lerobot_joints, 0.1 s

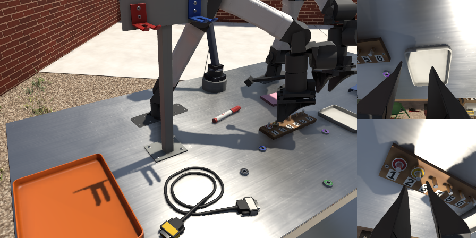R joints 41 27 87 56 91 3, 352 -45 849, 15 10 -98, -62 78 -2, 29. L joints 23 5 107 52 90 -1, 354 178 884, 25 -11 -96, 41 91 0, 42. Camera 765 -709 1276, -70 49 -52, 57 82 0
{"right_j1.pos": 41.4, "right_j2.pos": 26.6, "right_j3.pos": 87.1, "right_j4.pos": 55.8, "right_j5.pos": 91.4, "right_j6.pos": 2.6, "right_grip.pos": 39, "left_j1.pos": 22.7, "left_j2.pos": 5.1, "left_j3.pos": 107.2, "left_j4.pos": 51.7, "left_j5.pos": 89.9, "left_j6.pos": -1.2, "left_grip.pos": 56}

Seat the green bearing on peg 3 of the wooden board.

{"right_j1.pos": 38.5, "right_j2.pos": 28.7, "right_j3.pos": 80.6, "right_j4.pos": 57.9, "right_j5.pos": 93.0, "right_j6.pos": 5.8, "right_grip.pos": 39, "left_j1.pos": 22.7, "left_j2.pos": 5.1, "left_j3.pos": 107.2, "left_j4.pos": 51.7, "left_j5.pos": 89.9, "left_j6.pos": -1.2, "left_grip.pos": 56}
